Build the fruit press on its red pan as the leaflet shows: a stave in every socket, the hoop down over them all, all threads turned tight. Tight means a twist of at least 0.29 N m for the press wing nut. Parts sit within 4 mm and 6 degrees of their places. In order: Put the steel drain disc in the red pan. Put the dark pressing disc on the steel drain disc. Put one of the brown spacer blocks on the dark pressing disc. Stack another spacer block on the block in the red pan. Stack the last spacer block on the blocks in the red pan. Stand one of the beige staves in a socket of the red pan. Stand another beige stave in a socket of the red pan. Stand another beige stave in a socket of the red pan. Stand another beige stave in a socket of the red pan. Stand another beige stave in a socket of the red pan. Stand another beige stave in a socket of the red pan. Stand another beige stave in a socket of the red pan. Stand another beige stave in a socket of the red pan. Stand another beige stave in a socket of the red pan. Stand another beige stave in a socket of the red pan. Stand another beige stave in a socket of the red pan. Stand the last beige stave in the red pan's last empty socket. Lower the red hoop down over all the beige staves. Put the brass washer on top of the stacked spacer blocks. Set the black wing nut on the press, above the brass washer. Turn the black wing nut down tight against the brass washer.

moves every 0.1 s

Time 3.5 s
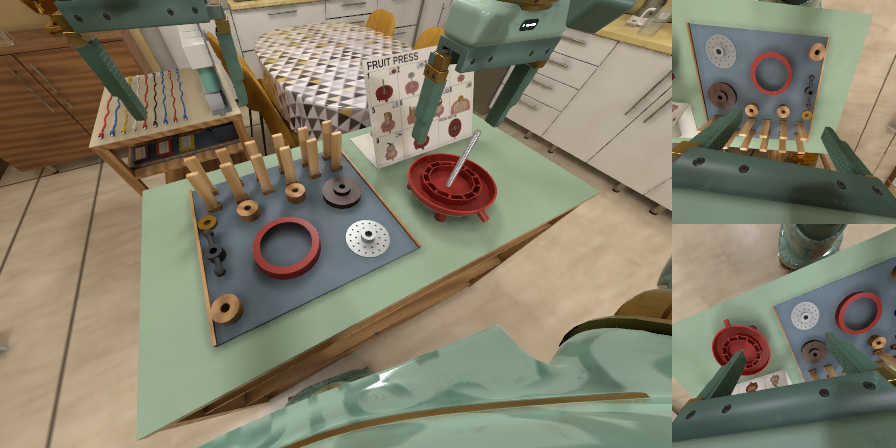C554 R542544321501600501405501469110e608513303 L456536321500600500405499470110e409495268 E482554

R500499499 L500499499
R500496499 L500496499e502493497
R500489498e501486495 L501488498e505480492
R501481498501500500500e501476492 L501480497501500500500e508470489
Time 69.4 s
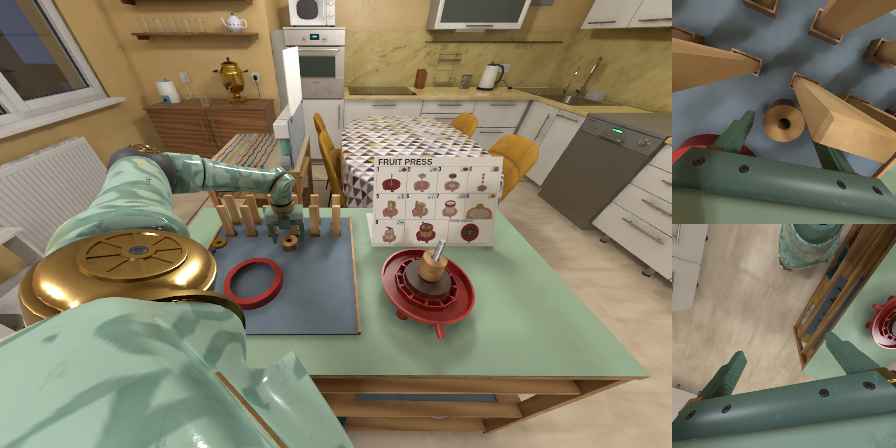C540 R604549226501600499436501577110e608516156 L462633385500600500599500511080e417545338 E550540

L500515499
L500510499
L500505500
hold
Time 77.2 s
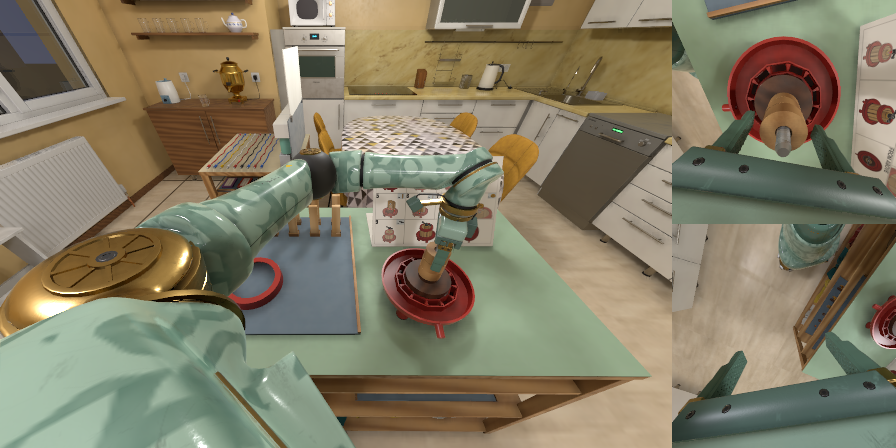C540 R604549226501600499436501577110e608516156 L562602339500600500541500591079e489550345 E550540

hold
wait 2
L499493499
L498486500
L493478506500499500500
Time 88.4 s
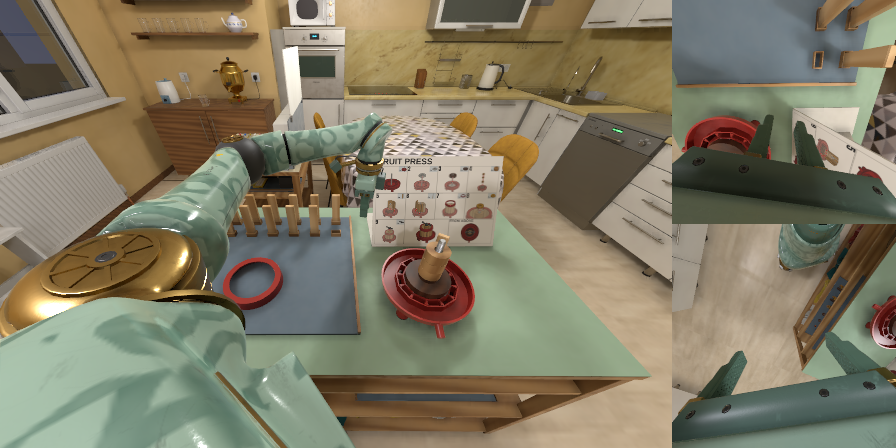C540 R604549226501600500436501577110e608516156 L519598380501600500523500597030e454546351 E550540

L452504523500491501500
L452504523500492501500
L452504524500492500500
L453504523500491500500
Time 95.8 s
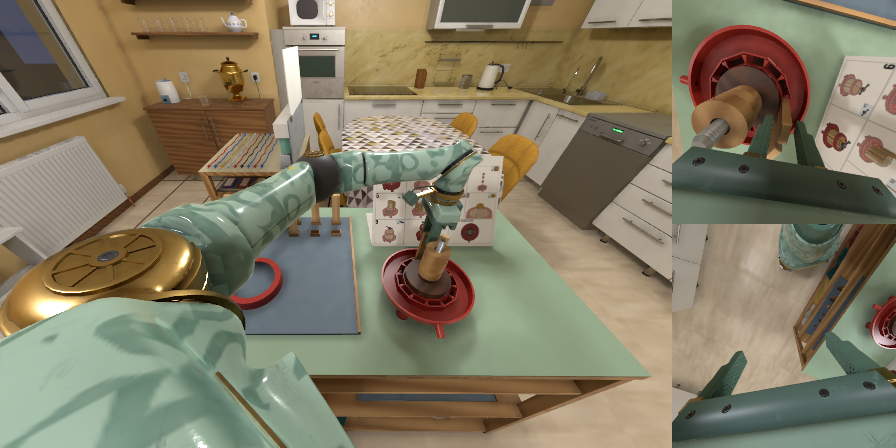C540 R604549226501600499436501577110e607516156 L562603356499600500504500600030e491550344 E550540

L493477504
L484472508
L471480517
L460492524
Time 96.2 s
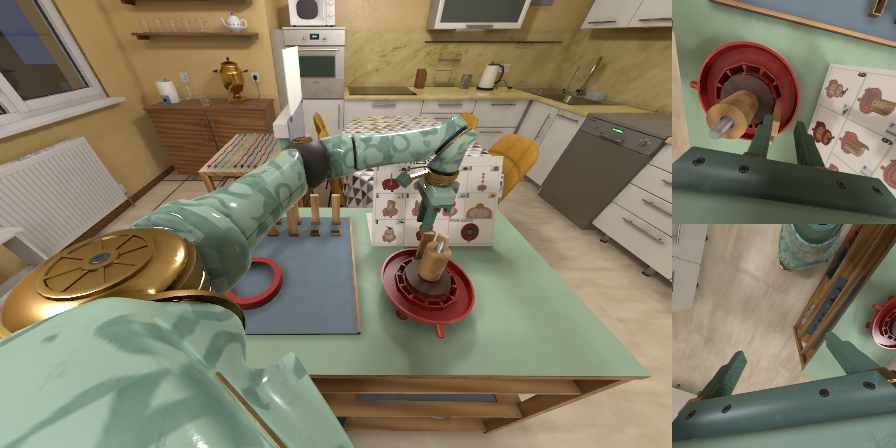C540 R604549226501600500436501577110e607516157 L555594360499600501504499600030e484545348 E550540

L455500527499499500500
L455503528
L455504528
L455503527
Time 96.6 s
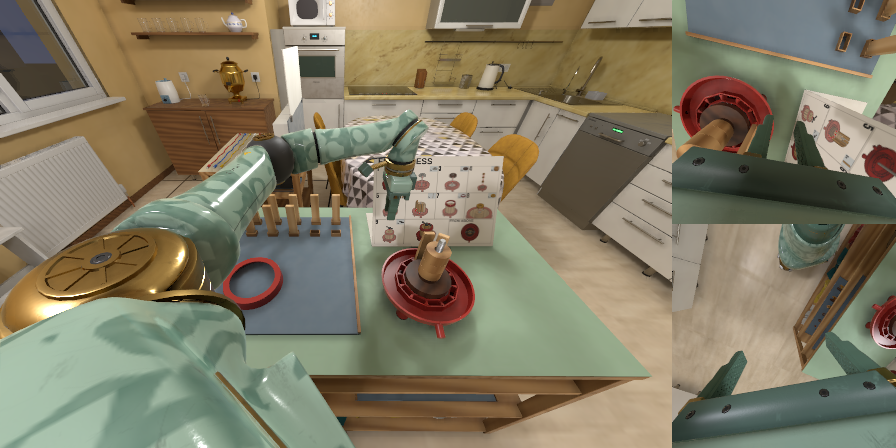C540 R604549226501600499436501577110e608516156 L536595373500600500503500600030e467545351 E550540

L455503527500499500500
L455504527
L455504527
L455503528
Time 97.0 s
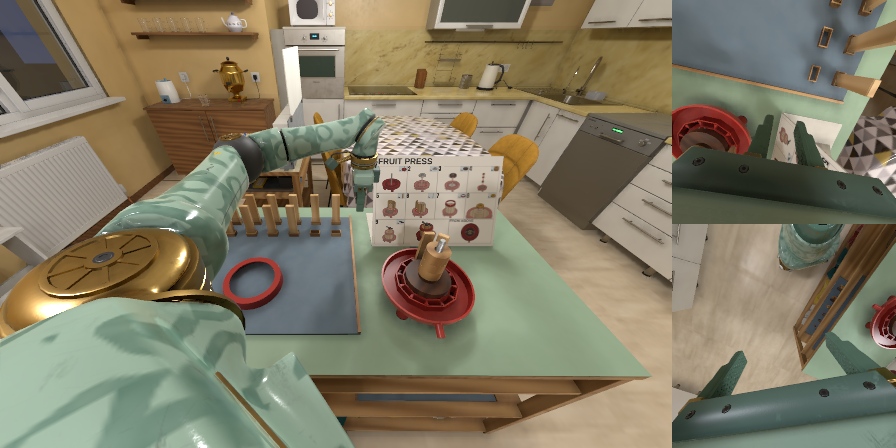C540 R604549226501600499436501577110e608516156 L516597385500600500502500600030e452545351 E550540

L455503528
L455503527500499500500
L455503527
L455503527501499500500
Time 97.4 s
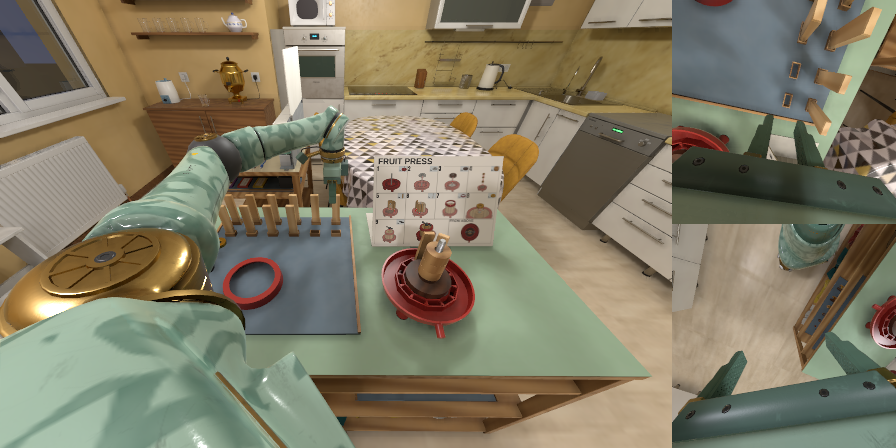C540 R604549226501600500436501577110e608516156 L497598398500600499502501600030e443544349 E550540

L454504527
L455503527
L459503525
L464503522
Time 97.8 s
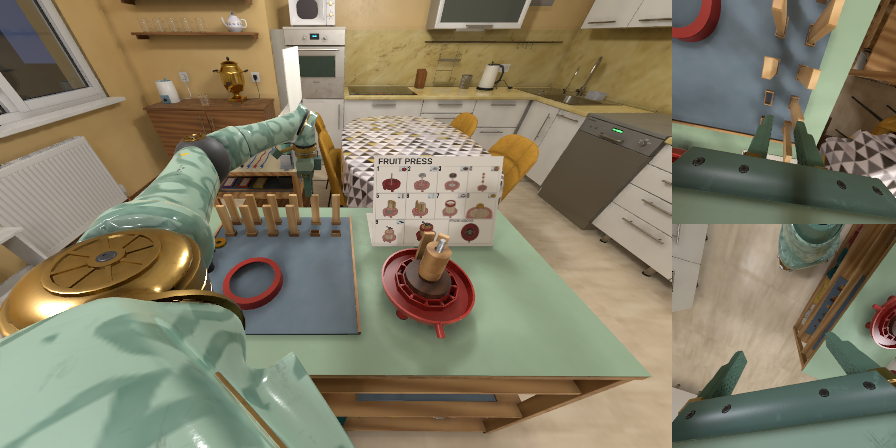C540 R604549226501600500436501577110e608516156 L478600410500600500501500600030e439544348 E550540

L474502516
L484500510
L493500504
L499500501500499500500
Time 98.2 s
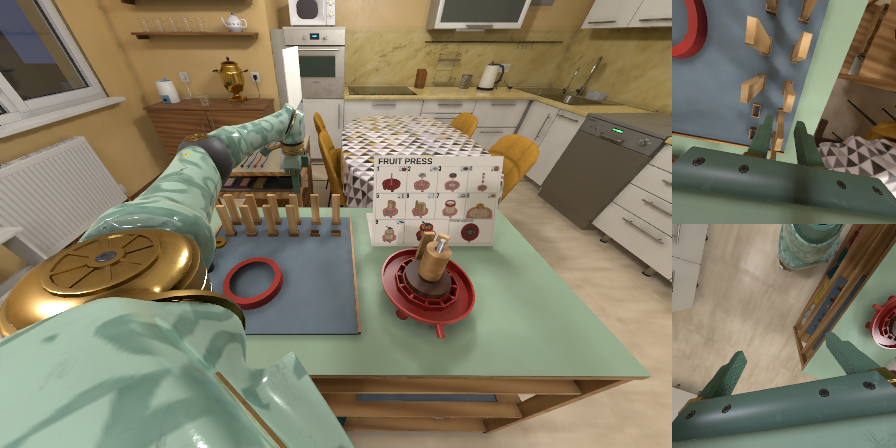C540 R604549226501600499436501577110e608516156 L470601415500600500501500600030e440544348 E550540

hold
hold
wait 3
L500499499
hold
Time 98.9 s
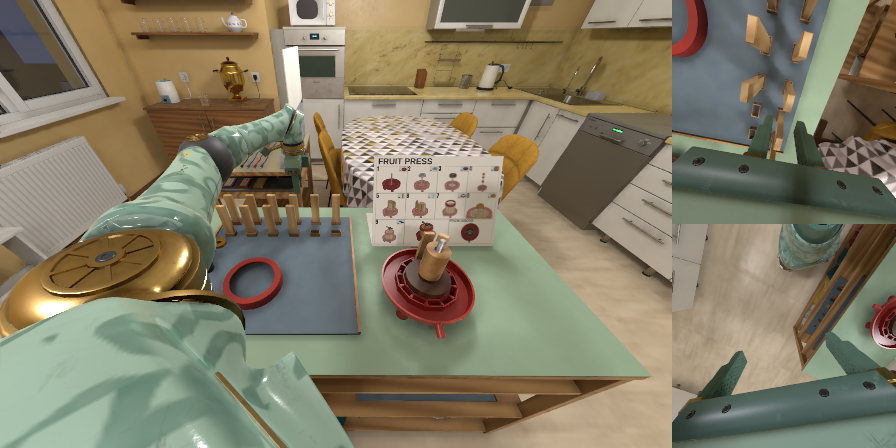C540 R604549226501600499436501577110e608516156 L470601415500600500500500600030e440544349 E550540

hold
hold
L500500500 B501499500
B505496500
B510492500
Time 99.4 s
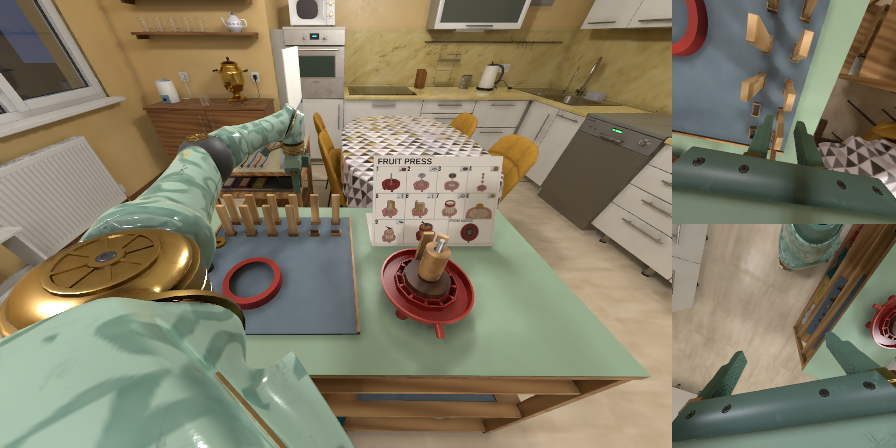C540 R604549226501600499436501577110e608516156 L470601415501600500500500600030e441544349 E550540

B514488500
B518484500
B522482500
B524480500
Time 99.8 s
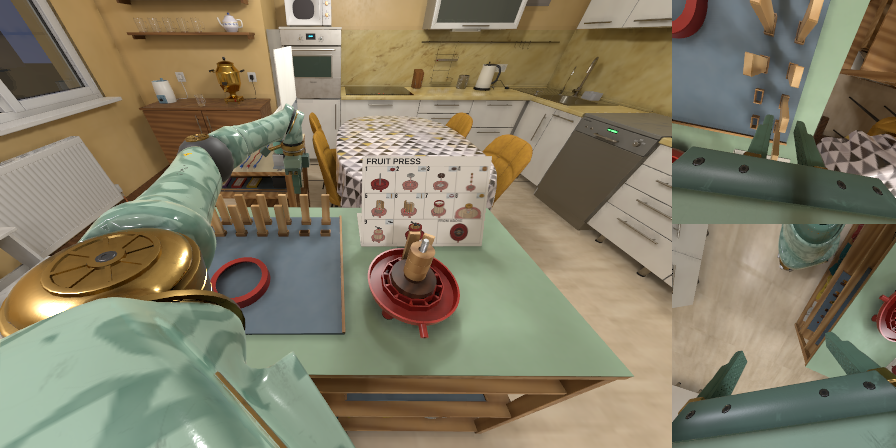C540 R604549226501600500436501577110e608516157 L470600415500600500500500600030e440544349 E550540

B524479500
B524480500
B523481500
B521483500
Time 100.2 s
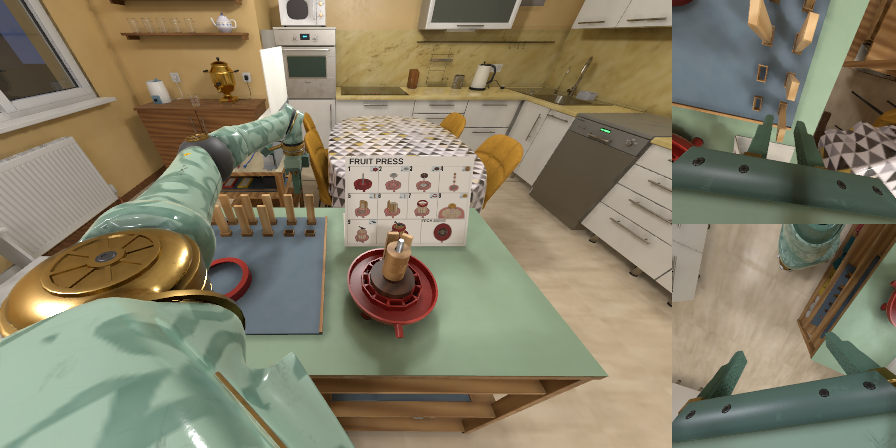C540 R604549226501600499436501577110e607516156 L470601415500600500500500600030e440544349 E550540

B517486500
B512489500
B507493500
hold
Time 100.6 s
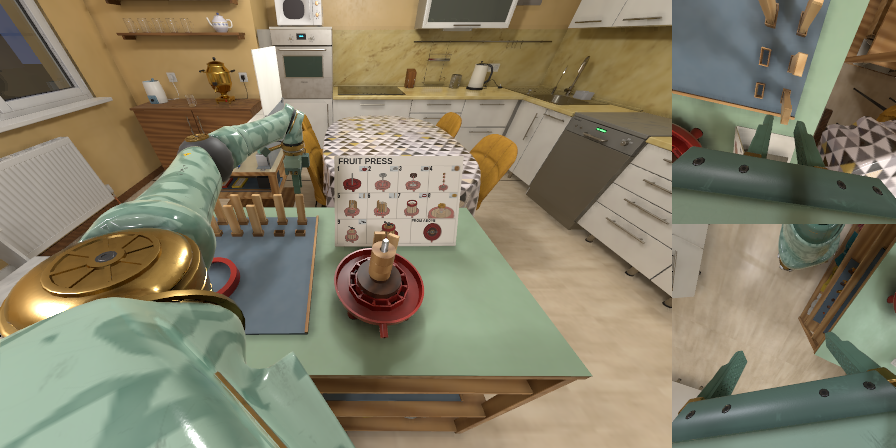C540 R604549226501600499436501577110e607516156 L470600415500600500500500600030e440544349 E550540

hold
L498506501
L498513502500501500500
L499520502
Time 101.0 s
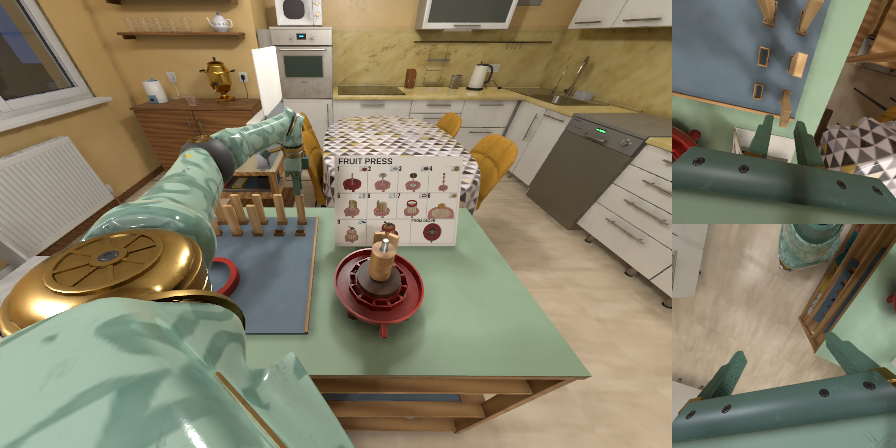C540 R604549226501600499436501577110e608516156 L470603415500600500501500600030e441545349 E550540

L498524502
L499521501501500500500
L500514500
L500506499
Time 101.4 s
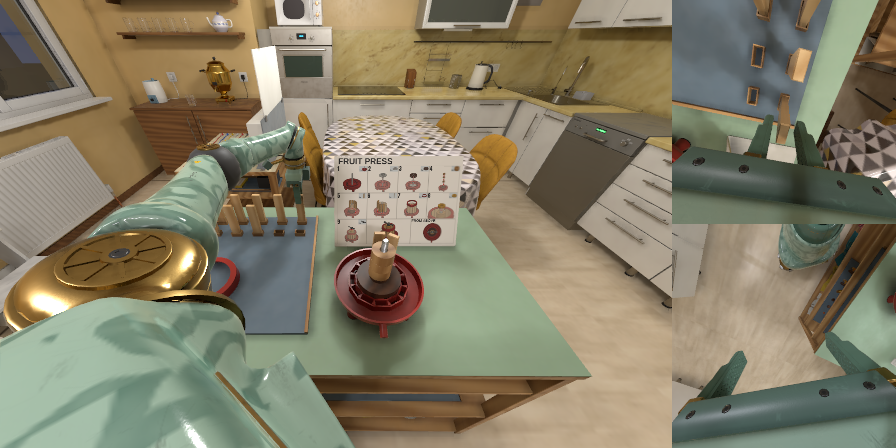C540 R604549226501600499436501577110e608516156 L469612416500600500501500600030e442549349 E550540

hold
hold
L500499500500500500470
hold
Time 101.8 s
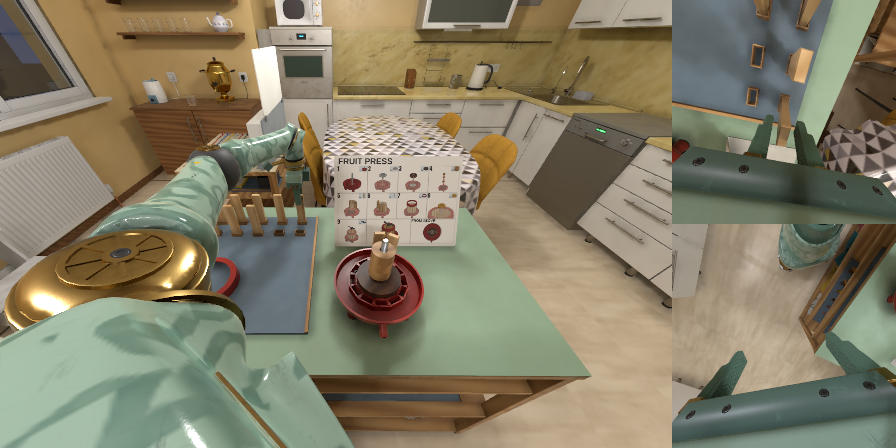C540 R604549226501600499436501577110e608516156 L469613416500600500501500600026e442549349 E550540

hold
hold
hold
hold
L499493499
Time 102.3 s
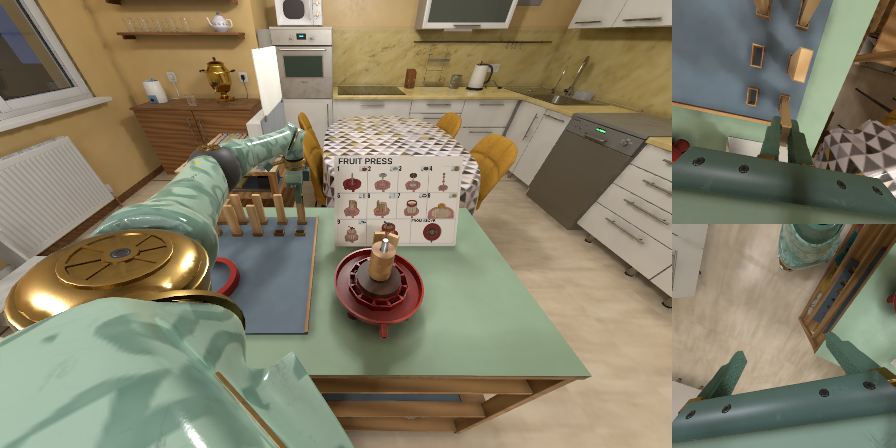C540 R604549226501600499436501577110e608516156 L469613416500600500501500600011e442549349 E550540

L500486499500501500500
L502480497500504500500
L505476494500508500500
L508478490500513500500
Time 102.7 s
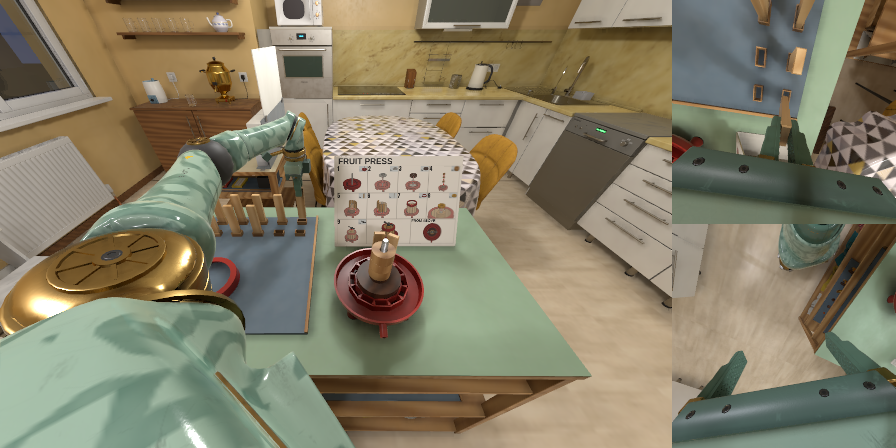C540 R604549226501600499436501577110e608516156 L471604414500600501510499599011e439546348 E550540

L511481487499517500500
L512482486499518500500
L513483486500518500500
L512484486500518500500
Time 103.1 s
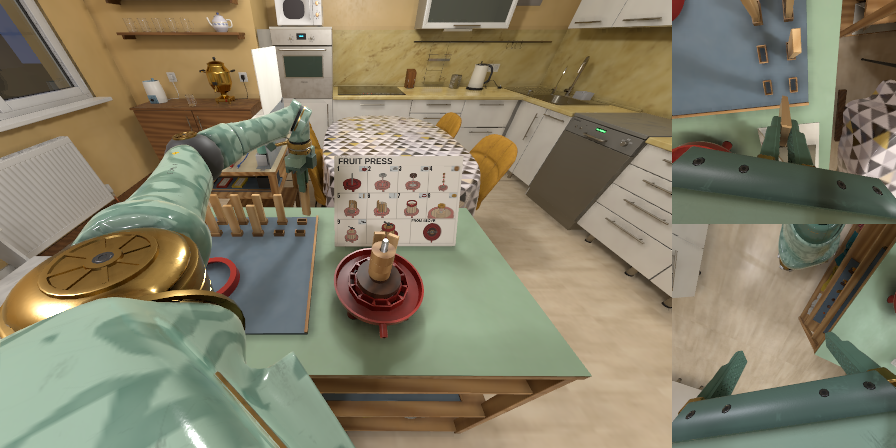C540 R604549226501600499436501577110e608516156 L476596408500600501537499593011e436543347 E550540

L512484486499518500500
L512486486499519500500
L512489486500519500500
L512491486500518499500
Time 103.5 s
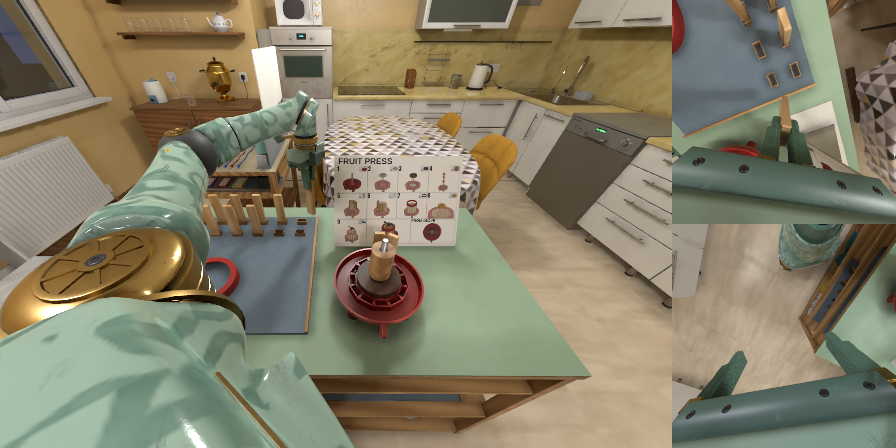C540 R604549226501600499436501577110e608516156 L482590402500600501562500579011e434541347 E550540

L512493486499518499500
L512495486499518500500
L512497486500518500500
L512497486500519500500
